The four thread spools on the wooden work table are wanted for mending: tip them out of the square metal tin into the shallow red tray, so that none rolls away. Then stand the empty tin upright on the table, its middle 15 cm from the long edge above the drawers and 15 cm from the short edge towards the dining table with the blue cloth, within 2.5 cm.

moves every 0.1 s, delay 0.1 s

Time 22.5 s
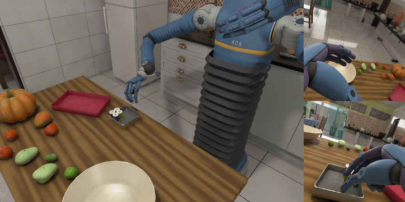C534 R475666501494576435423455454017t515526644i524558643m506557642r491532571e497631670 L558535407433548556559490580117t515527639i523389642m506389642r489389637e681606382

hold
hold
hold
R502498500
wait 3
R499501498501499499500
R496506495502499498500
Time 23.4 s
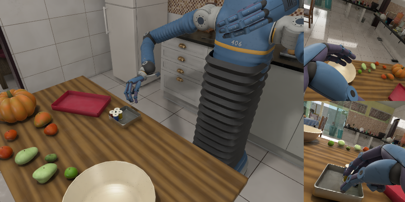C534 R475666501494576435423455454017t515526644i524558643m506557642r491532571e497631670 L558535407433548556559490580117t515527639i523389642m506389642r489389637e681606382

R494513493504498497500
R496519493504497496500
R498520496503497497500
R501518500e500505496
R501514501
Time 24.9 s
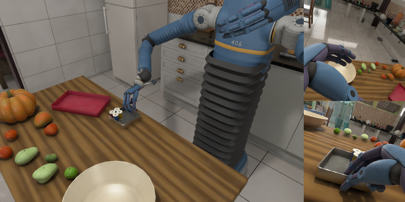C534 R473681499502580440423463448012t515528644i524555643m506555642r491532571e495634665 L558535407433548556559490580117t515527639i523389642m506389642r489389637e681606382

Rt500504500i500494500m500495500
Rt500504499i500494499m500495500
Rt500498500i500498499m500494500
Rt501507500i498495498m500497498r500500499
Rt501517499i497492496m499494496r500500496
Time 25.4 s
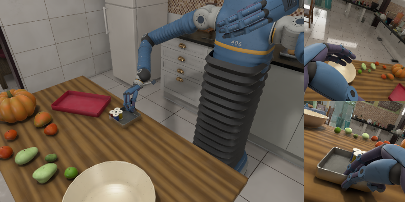C534 R473681499503581441423465447002t515531644i525548643m506548643r491532571e494632665 L558535407433548556559490580117t515527639i523389642m506389642r489389637e681606382

Rt502526497i497489495m499492494
R501495500r500500496
R501492500i497488495m500490495r500501496
R501486500
R501481501r500501496
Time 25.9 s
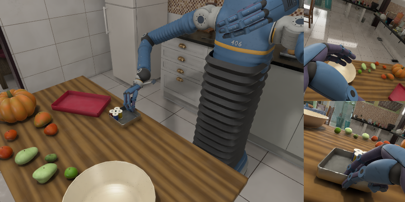C534 R473680499504581441423465447000t514533644i524548643m506548642r491532565e493632665 L558535407433548556559490580117t515527639i523389642m506389642r489389637e681606382

R501480501
R501482500r500501497
R501488500t502524497r500501497
hold
Rr500501498
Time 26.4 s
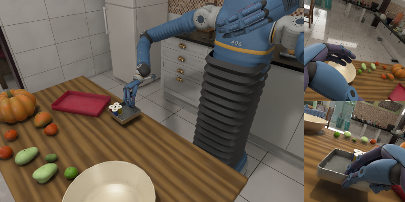C534 R473673499504581441423465447000t515533644i524548643m507547642r491534560e491627665 L558535407433548556559490580117t515527639i523389642m506389642r489389637e681606382

hold
Rr500502499
R501495500
R501491501
R500485502499500501500e496491501
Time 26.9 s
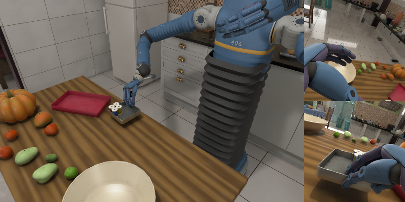C534 R473672499504581441423465447000t515533644i524548643m507547642r491536558e491627665 L558535407433548556559490580117t515527639i523389642m506389642r489389637e681606382

R497479504498501502500e496487503
R490474509497504502500
R481473516497507502500
R472478523498511501500
R466484526499513498500e499473513
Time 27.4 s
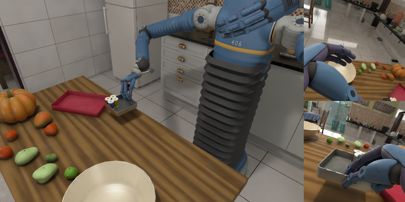C534 R467662503499579439421462453000t515533644i524548643m507547642r491536558e489618669 L558535407433548556559490580117t515527639i523389642m506389642r489389637e681606382

R469486522501511493500e492464507
R475485516502508488500
R479485512502506485500
R481485511501506484500
R481485511501506484500
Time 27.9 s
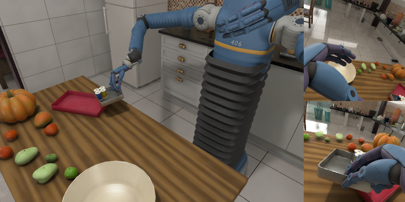C534 R452655513501580440408477467000t515533644i524548643m507547642r491536558e485597673 L557535407433549556559490580117t515527639i523389642m506389642r489389637e681606382

R481486511501505484500
R480487512500505486500
R481488513500504489500
R486491511500502493500
R491493508
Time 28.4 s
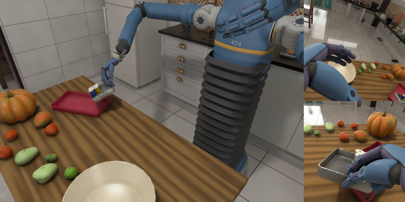C534 R441649519518578440403504476000t515533644i524548643m507547642r491536558e482575672 L558535407433549556559490580117t515527639i523389642m506389642r489389637e681606382

R496496505
hold
hold
hold
Rt503524497
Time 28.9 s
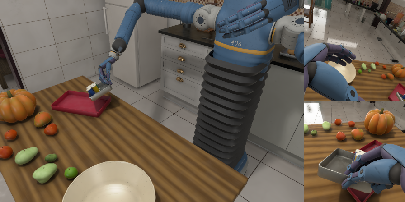C534 R438648521520578440403507477000t515533644i524548643m507547642r491536558e481568672 L558535407433549556559490580117t515527639i523389642m506389642r489389637e681606382

hold
R503497501
hold
hold
hold
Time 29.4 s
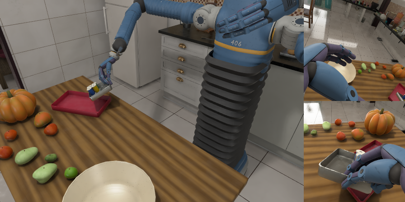C534 R439648521520578440403507477000t515533644i524548643m507547642r491536558e481568672 L558535407433549556559490580117t515527639i523389642m506389642r489389637e681606382

R500496501500501498500
R498494500500502494500
R494492499499502490500
R490491499499503486500
R487491499498503484500
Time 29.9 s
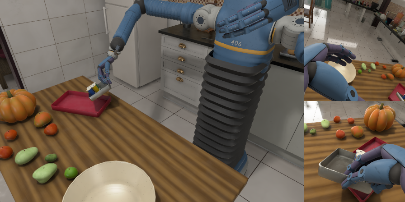C534 R437646520525575439403515479000t515533644i524548643m507547642r491536558e482572672 L558535407433548556559490580117t515527639i523389642m506389642r489389637e681606382

R487494498498502482500
R486496498498502482500
R486499498498503482500
R486500499497503482500
R486501499497503482500
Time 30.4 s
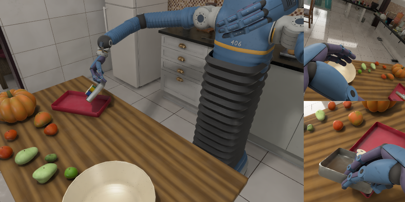C534 R430644519545561435413546483000t515534644i524548643m507547642r491536558e482598669 L557535408433549556559490580117t515527639i523389642m506389642r489389637e681606382

R484502501498503483500
R483503502497503483500
R483505502497503483500
R483506503497504482500
R483505503496503482500
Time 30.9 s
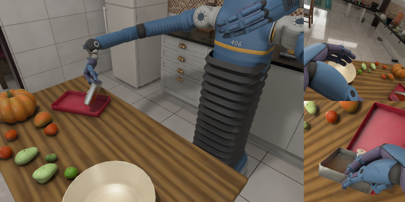C534 R422646519559540430432572484000t515534644i524548643m507547642r491536558e481614660 L558535407433549556559490580117t515527639i523389642m506389642r489389637e681606382

R483504504496503483500
R483503504496502484500
R484502505496501484500
R486501504496500485500
R487501504496500487500
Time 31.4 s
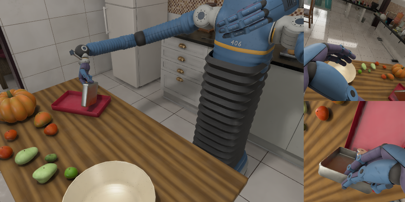C534 R412648521565514425458589480000t515534644i524548643m507547642r491536558e479625650 L558535407433549556559490580117t515527639i523389642m506389642r489389637e681606382

R487501504497499487500
R488501504497499487500
R488500503497500488500
R489500503496500488500
R490497503496500487500
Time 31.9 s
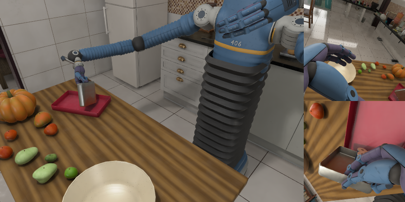C534 R404648523566493425482595474000t515534645i524548643m507547642r491536558e477631639 L558535407433549556559490580117t515527639i523389642m506389642r489389637e681606382

R492495502496499487500
R493493502497499487500
R494494502497500488500
R495496502497500491500
R497498501498500494500
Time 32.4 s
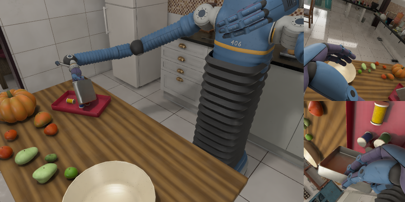C534 R399646524562472427505595468000t515534645i524548643m507547642r491536558e475634629 L558535407433549556559490580117t515527639i523389642m506389642r489389637e681606382

R499499501499500497500
hold
hold
R502497500500500500500t501523496m498492495
R502497500
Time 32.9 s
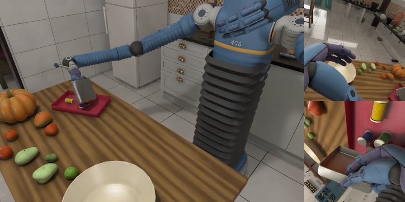C534 R397646525560467427510594466000t515534645i524548643m507547642r491536558e475635627 L558535407433549556559490580117t515527639i523389642m506389642r489389637e681606382

R504493498
R506487496
R513479491
R520474484500500502500
R530475477500499507500e503498511
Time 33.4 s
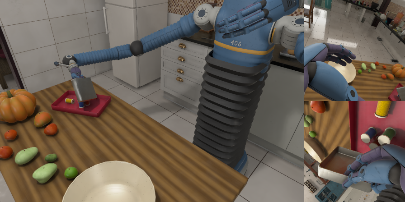C534 R400641522560467427511594467000t514534644i524548643m506548642r491536558e475635629 L557535407433549556559490580117t515527639i523389642m506389642r489389637e681606382

R538480471499498511500e503499511
R542489468499497514500
R543495467499497517500
R543499467500497518500
R543500468500497518500
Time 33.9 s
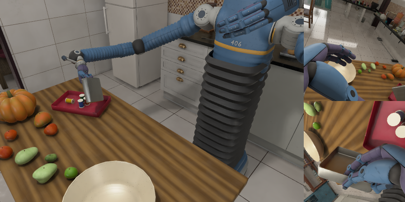C534 R419635507569481430491594466000t514534644i524548643m506548642r491536558e477635635 L558535407433548556559490580117t515527639i523389642m506389642r489389637e681606382

R543501469499497518500t504523497i496487493m500492496
R544500468499497518500
R545501468500498518500
R544501468499498518500
R544502468499497517500
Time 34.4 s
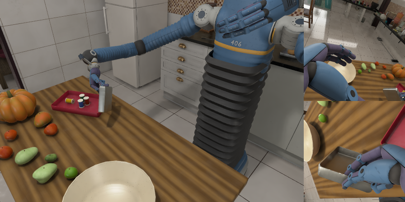C534 R443638490575506434462586464000t515534644i524548643m506548642r491536558e479636636 L558535407433549556559490580117t515527639i523389642m506389642r489389637e681606382

R544502468499497517500
R544503469500498518500
R545503469500498518500
R545503468499497518500
R545505468499497518500
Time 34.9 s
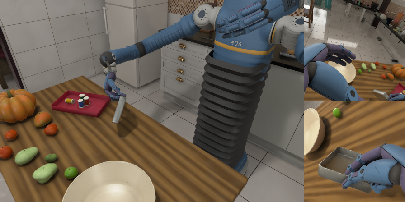C534 R466642472572530438438569461000t515534644i524548643m506548642r491536558e478639630 L558535407433549556559490580117t515527639i523389642m506389642r489389637e681606382

R545505468499497518500
R545505468499497518500
R545505468499498519500
R545507468499498519500
R545507468499497518500
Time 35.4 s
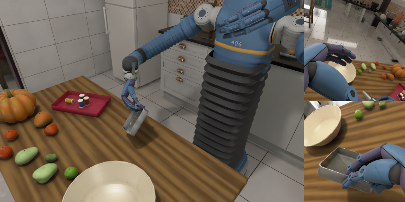C534 R489647455562552441421544456000t515534644i524548643m506548642r491536558e478646615 L558535407433548556559490580117t515527639i523389642m506389642r489389637e681606382

R544508469499497518500e508518458
R543508469499498519500e509517457
R544508469499498519500e512518455
R543509469499497518500e515518455
R542510469499497518500e517516455
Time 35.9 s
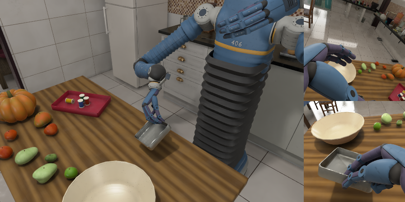C534 R512653437543570443414514452000t515534644i524548643m506548642r491536558e483656592 L558535407433548556559490580117t515527639i523389642m506389642r489389637e681606382

R542510469498497519500t502522497e518515455
R542510469498497519500e519513455
R541511470499497518500e520512456
R541511470499498518500e522510456
R541511468498498515500e523508456
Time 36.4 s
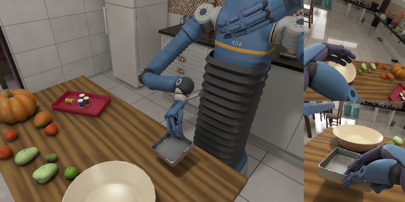C534 R534660420520580444417483447000t514534644i524548643m506548642r491536558e493664568 L558535407433548556559490580117t515527639i523389642m506389642r489389637e681606382

R541511468498498511500e525508458
R535514472499499506500e525509466
R528517478e523509475
R519521485500500501500
R511522491
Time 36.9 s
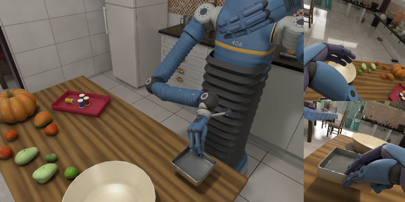C534 R553669403507582443423469445000t514534644i523548643m506548642r491536558e505668548 L558535407433548556559489580117t515527639i523389642m506389642r489389637e680606382

R506519496
R503515499
R501511501e502502501
R501507501
R500504501
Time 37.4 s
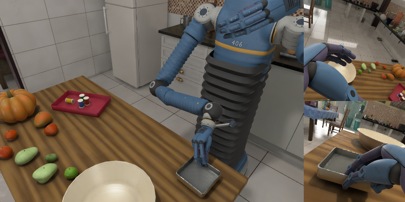C534 R557679400507582443423469445000t514534644i523548643m506548642r491536558e510672548 L558535407433548556559490580117t515527639i523389642m506389642r489389637e680606382

R500503501
hold
hold
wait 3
R499498502
R498498502
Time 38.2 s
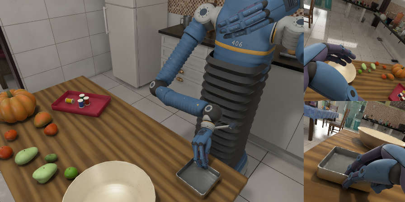C534 R557681400507582443423468445000t514534644i523548643m506548642r491536558e511672548 L558535407433548556559490580117t515527639i523389642m506389642r489389637e680606382

hold
hold
hold
Rt502512499i499493497m500495498
Rt500501500i500499500m500499500
Rt500499500i500501500m500501500
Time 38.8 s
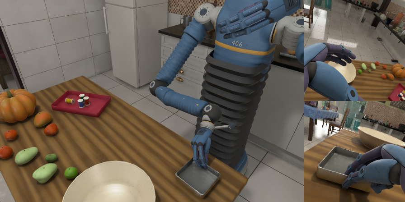C534 R556681400507582443423468445000t514533644i524548643m506548642r491536558e510672549 L558535407433548556559490580117t515527639i523389642m506389642r489389637e680606382

hold
Rt500500501i499501499m500501499
Rt500499500i499501499m500501499
Rt500496501i500505500m500505500
Rt500491500i500510500m500509500r500497505
Rt501489500i500511500m500511500r500498506
Rt501488500i500511500m500511500r500498507
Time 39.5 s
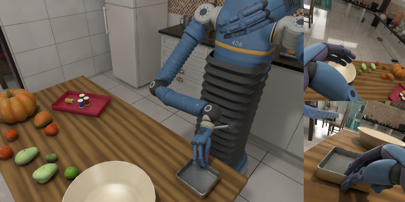C534 R556681400507582443423468445012t514528645i523554643m506555642r491535559e510672549 L558535407433548556559490580117t515527639i523389642m506389642r489389637e680606382

Rt501489500i500510500m500510500r500499507
Rt500487499i500511500m500511500r500498506
Rt499484499i500510500m500510500
Rt499485498r500499502
Rt498487498
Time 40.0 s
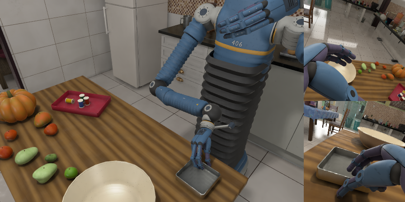C534 R556681400507582443423468445045t516512644i523572643m506572642r491532569e510672549 L558535407433548556559490580117t515527639i523389642m506389642r489389637e680606382

Rt498490498
Rt497492498
R501500501
R501498501t496494498
R500494502
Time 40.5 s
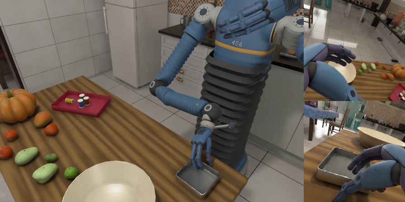C534 R556681400507582443423469445057t516503643i523575643m506575642r491531570e510672548 L558535407433548556559490580117t515527639i523389642m506389642r489389637e680606382

R500487502t497498499
R500477502t500503500e496493493
R501469505t501506501e493491492
R501464512t502506501e492491495
R502465520e491493500
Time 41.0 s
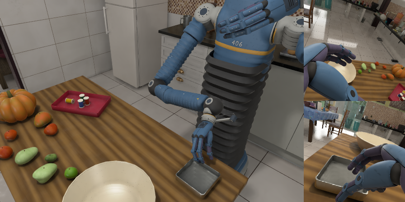C534 R556670402507582443423468445055t514505643i523575643m506575642r491531570e509670546 L558535407433548556559490580117t515527639i523389642m506389642r489389637e680606382

R502467527e490495506
R502472529e491497509
R502476527e493498508
R502482522e495498506
R502488515
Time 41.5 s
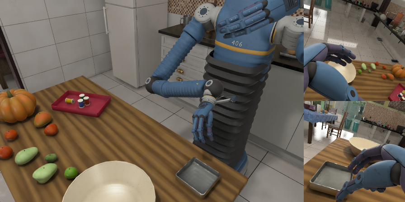C534 R557656415507582443423468445052t515507644i523575643m506575642r491531570e504667550 L558535407433548556559490580117t515527639i523389642m506389642r489389637e680606382

R501493508
R500496504
hold
hold
hold
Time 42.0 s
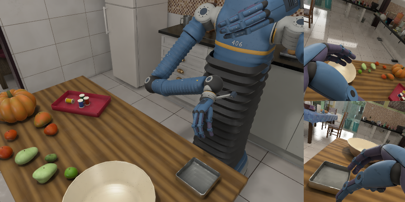C534 R558653418507582443423468445052t515507644i523575643m506575642r491531570e503667551 L558535407433548556559490580117t515527639i523389642m506389642r489389637e681606382

hold
hold
hold
hold
hold
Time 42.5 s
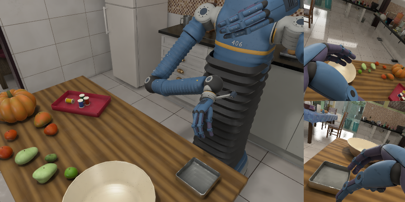C534 R558653418507582443423468445052t515507644i523575643m506575642r491531570e503667551 L558535407433548556559490580117t515527639i523389642m506389642r489389637e680606382

done
